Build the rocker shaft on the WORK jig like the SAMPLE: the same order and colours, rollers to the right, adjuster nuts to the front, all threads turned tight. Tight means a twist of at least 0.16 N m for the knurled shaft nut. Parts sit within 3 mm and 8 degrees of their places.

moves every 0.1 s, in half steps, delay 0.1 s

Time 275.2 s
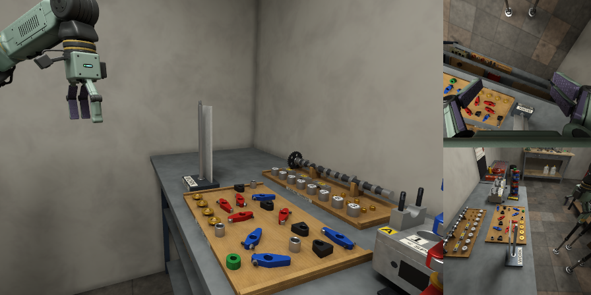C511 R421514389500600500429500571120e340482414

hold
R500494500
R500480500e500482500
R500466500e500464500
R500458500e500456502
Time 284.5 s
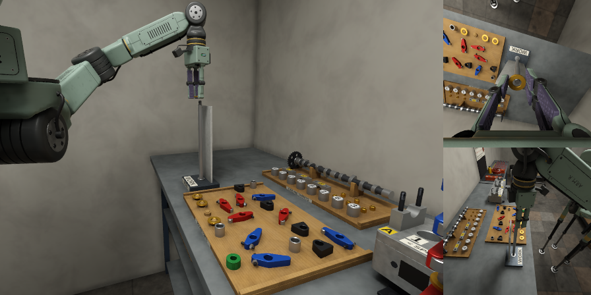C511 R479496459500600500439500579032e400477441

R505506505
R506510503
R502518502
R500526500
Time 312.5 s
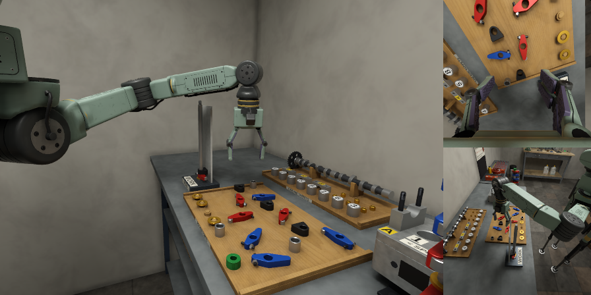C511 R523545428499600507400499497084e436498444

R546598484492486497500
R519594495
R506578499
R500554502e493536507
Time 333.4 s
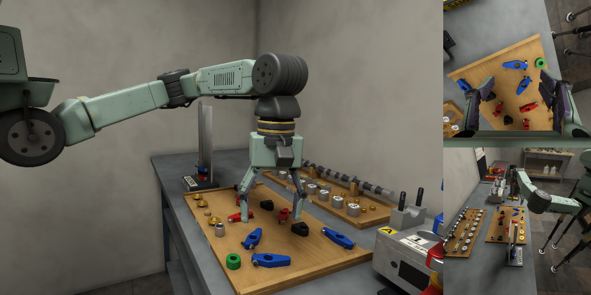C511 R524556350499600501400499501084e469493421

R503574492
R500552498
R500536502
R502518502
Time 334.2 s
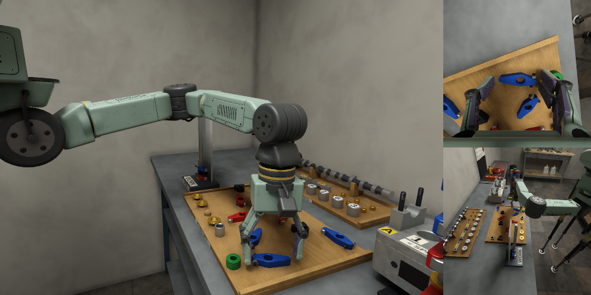C511 R525572349500600500400500498084e472503421

R500506498500498500500
R500514498
R500518498
R500514500500500500492
hold
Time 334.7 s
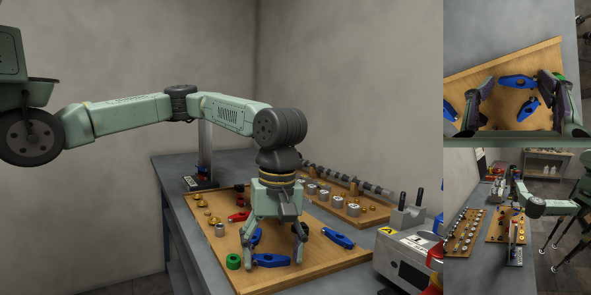C511 R525574349500600500400500497084e472504421

hold
R500500500
R500498500500500500495
R500482500
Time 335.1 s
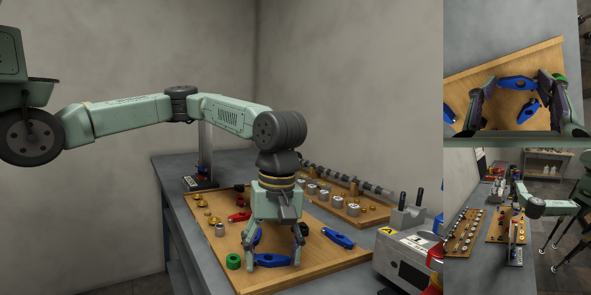C511 R525575349500600500400500497077e472504421

R500458500
R499430504
R497408508500502500500
R490390521500510500500
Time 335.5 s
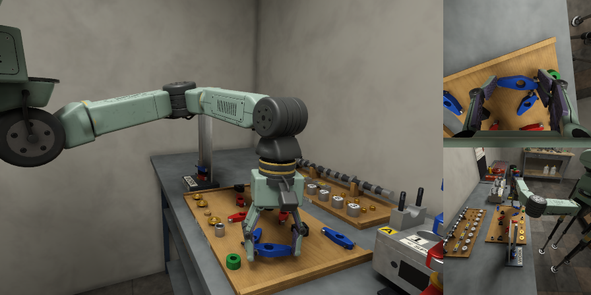C511 R525567349500600500400500497076e471500421

R484384534500516500500
R477384547500520500500
R471388560502522502500
R464398573502526502500
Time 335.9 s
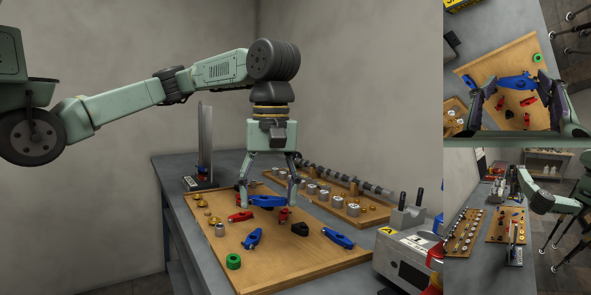C511 R522544355501600499400501507076e464490425

R459406582500528502500
R455414589500528500500
R452420595502530500500
R450430595502532502500
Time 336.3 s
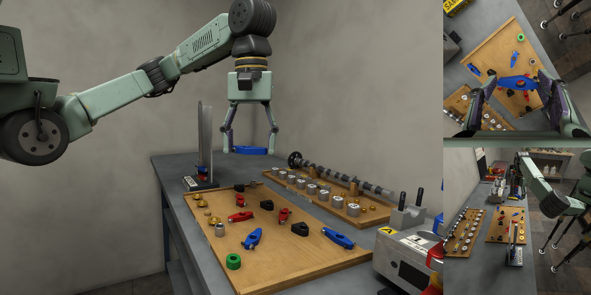C511 R514523372501600499403501526076e450484433

R446436596502532502500e420484528
R441442601502532502500e412482527
R437446600502532500500e403476519
R434454604500532500500e403486519
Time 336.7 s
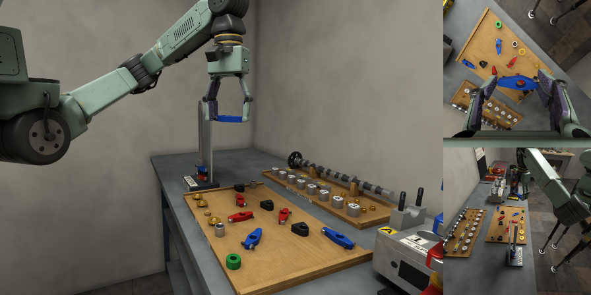C511 R503509392500600500412500548076e433482439

R430462605500530502500e400486512
R427472603502530502500e401490506
R424480604502530500500e400494502
R428484607502528500500e411502500
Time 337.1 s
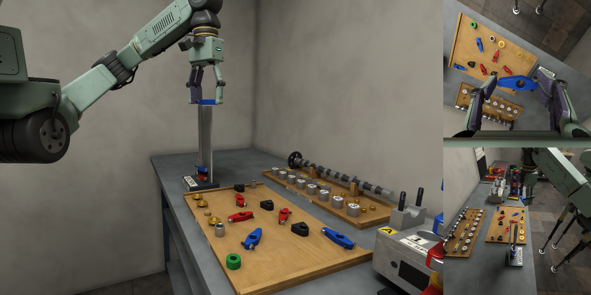C511 R488500415500600500426501567076e412479443

R439488613500524502500e424496494
R460492619500522502500e449490491
R482494621502520500500e477488492
R506498603504516501500e507490495
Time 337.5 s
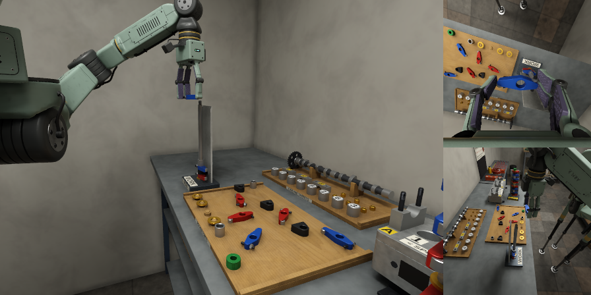C511 R476497438500600499439501579076e396479442

R521500585502512500500e529492499
R528500558
R524502537
R517502519
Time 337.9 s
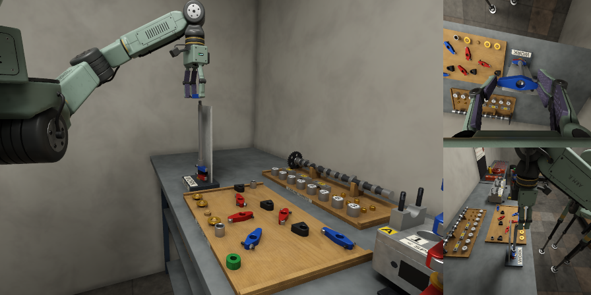C511 R478497456500600499447501585076e400477442

R508502510
R506500503
hold
hold
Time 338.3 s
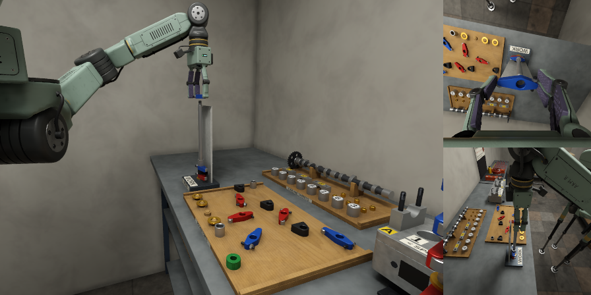C511 R481497459500600500447500585076e402477442

R500500500
R500500500500502500500
R500506500
R500514500500502500500
R500522500
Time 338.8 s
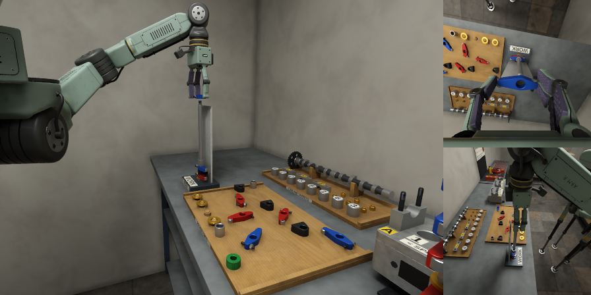C511 R481497459500600500447500585076e402478442

R500526500
R500530500
R500532500500502498500
R498534500505500493500
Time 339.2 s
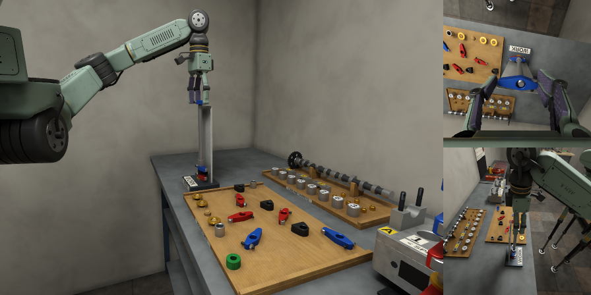C511 R481503459500600500448500585076e401480443

R498538500508500487500
R496542499514500478500
R496542497518500471500
R496540497518500467500
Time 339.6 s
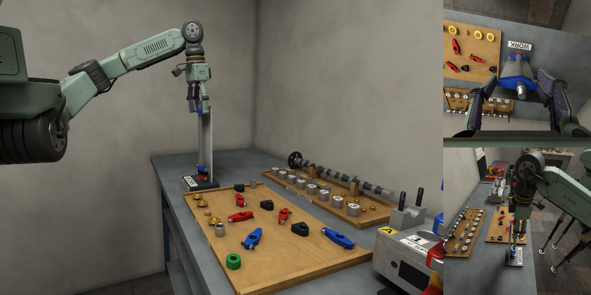C511 R481511459509599506448499586076e393486445

R496540497518500467500
R498546498518500467500
R498552498518500469500
R498562498512500480500
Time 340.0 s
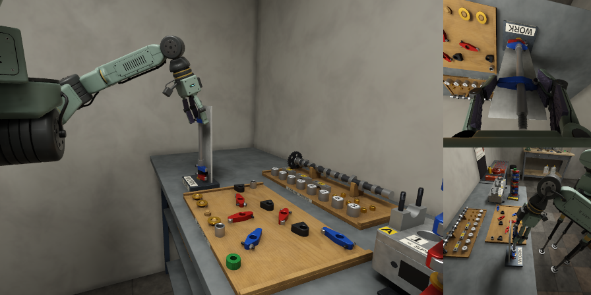C511 R480520458533592520448500585076e376498445

R498572498
R500580500
R500584500
R500584500
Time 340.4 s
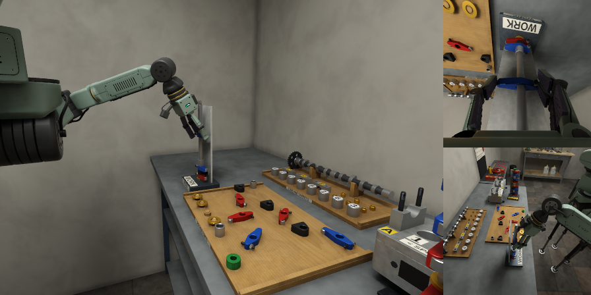C511 R480535458541588525448500585076e369510444

R500578500
R500562500
R500544500500500500510
R500522498500500498509
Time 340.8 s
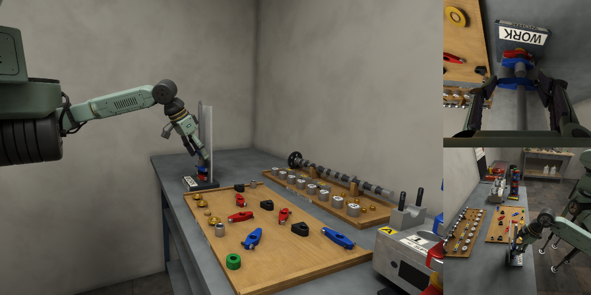C511 R480551458541588525448500585076e367518443

R500508498
hold
hold
hold
R489482492
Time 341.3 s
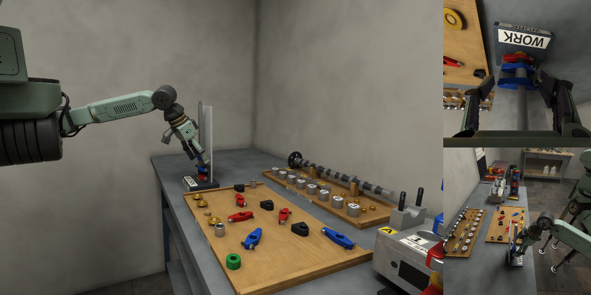C511 R480554458542587525448500585085e366520443

R478468476
R466468443
R465478410500496502460
R506494399497478508460
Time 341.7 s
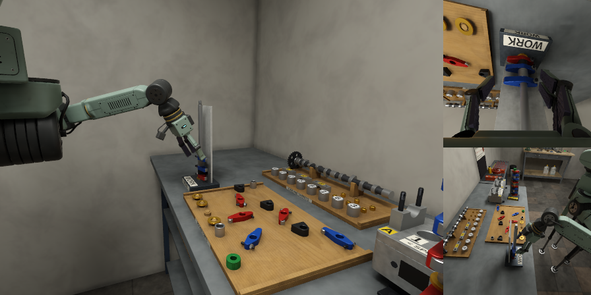C511 R476549452542587525448500585085e362517441

R552506404490454512460
R594516421483434515464e696420560
R611518447477420516500e720438542
R622520453469406515500e722464518
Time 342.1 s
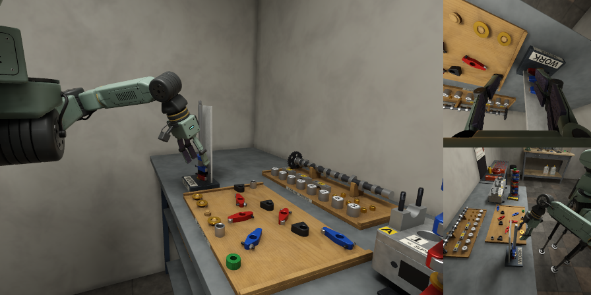C511 R484549433527591530426500567063e383504448

R623522451465398512500e702490494
R624526443462394505500
R623530439464396498500
R619534436471404493500
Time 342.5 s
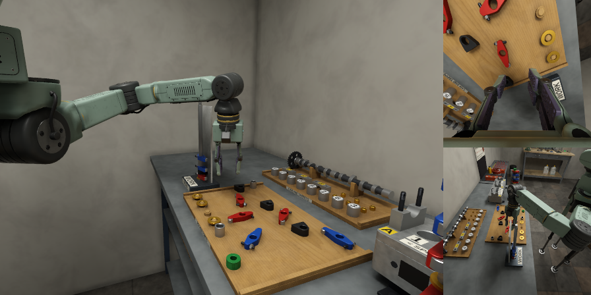C511 R509554422500599516400500501043e426500448

R611538439481418492500
R590542449491440492500
R563548467497462495500
R534542482499480496500
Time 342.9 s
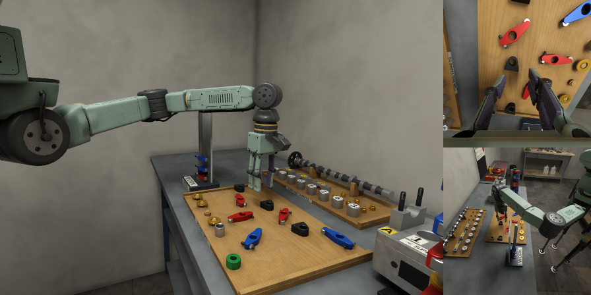C511 R532561410498600501417499444043e448506440

R513536494
R502524500
R498514502
hold
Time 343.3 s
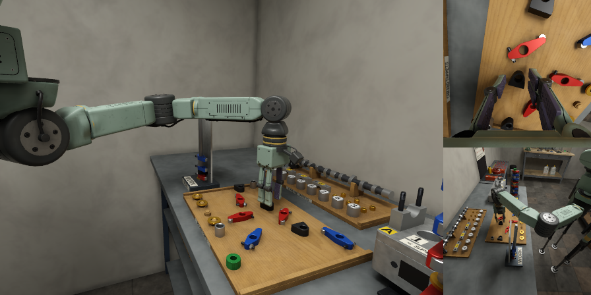C511 R536569407500600500422500437043e452510439

hold
hold
R500510500
R500518498
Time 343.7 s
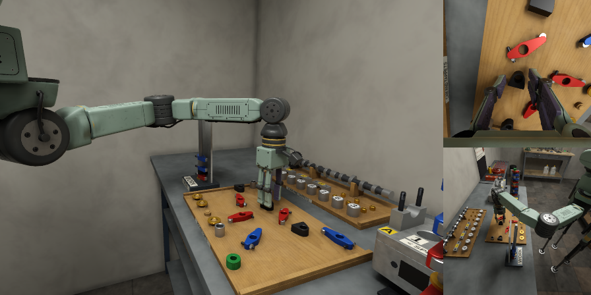C511 R536570407500600500422500437043e451510439

R500520500
R500514500500500500488
R500508500
hold
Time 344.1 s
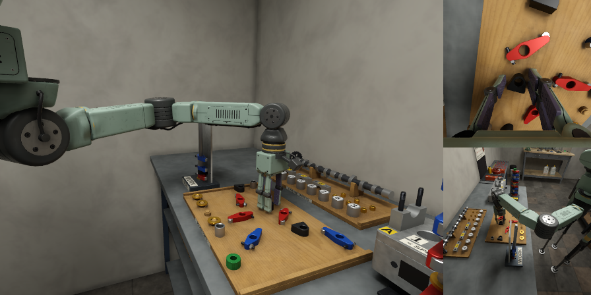C511 R536573407500600500422500437042e451512439

hold
R500496500500500500496
R500480500
R500458500500500500495
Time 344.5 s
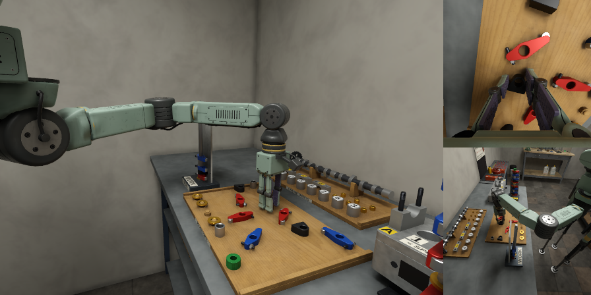C511 R536573407500600500422500437032e452512439

R498432502500502500500
R495410505500508500500
R487390514500520500500
R478382520500534500500
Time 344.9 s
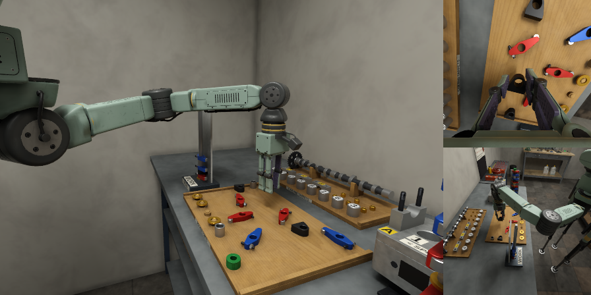C511 R535557408500600500420500441031e451505439

R468380529500548502500e475454502
R461384536500554502500e471460503
R454388542500560502500e455442502
R447392547502566500500e449436501
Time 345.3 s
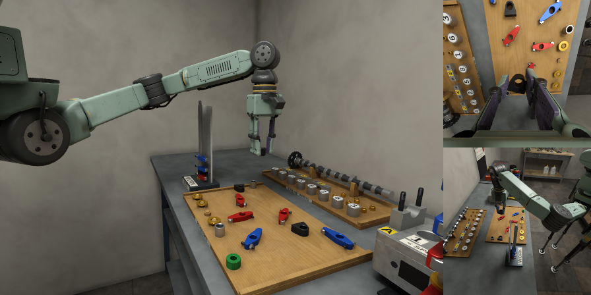C511 R528532415500600500404500472031e445495439

R442394552502570500500e451452503
R439404558500570502500e457470504
R433410565500570502500e452474506
R427418568500568500500e441462501
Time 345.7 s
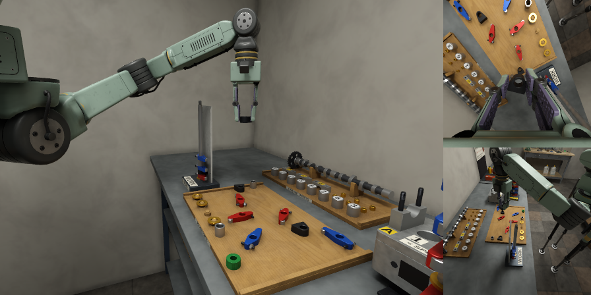C511 R516510426500600500402500522031e435485440

R420430573502564500500e431464502
R414446580502560502500e425468499
R412466584500554502500e421476500
R412478582500546502500e421482498
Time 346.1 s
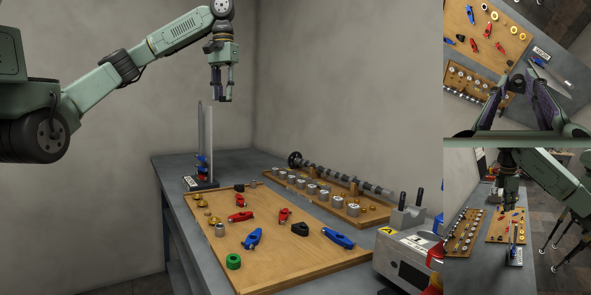C511 R499497442500600500422500563031e421478441

R424488572500530500500e433488498
R437494558502518500500e448492497
R456500541e464498499
R471504527e478502500
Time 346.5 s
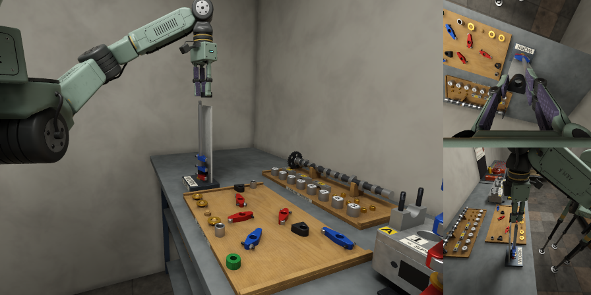C511 R484494457501600500436500577031e406475441

R485504516500500502500e490502500
R490502508
hold
hold
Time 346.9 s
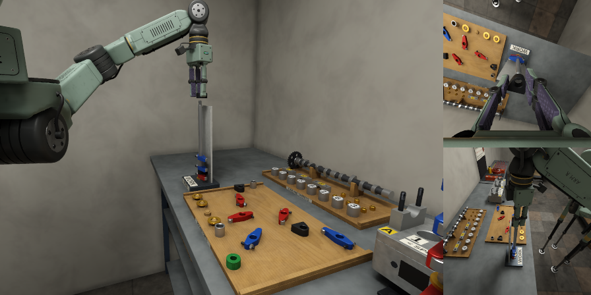C511 R480495460500600500436500577031e403475441

hold
R502508500500502500500
R500514500500504500500
R500522500
R500526500
